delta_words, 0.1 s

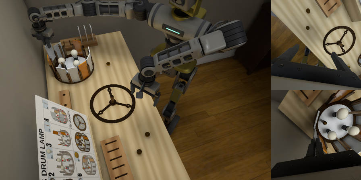R -506 795 887, 0 100 0, 98 0 -20, 5. L 66 722 475, 0 100 0, -84 0 55, 110. Base. Camera 969, 3 81 58, 100 -4 0

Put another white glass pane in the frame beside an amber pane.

R down 29 close 5 L right 0 B500500500
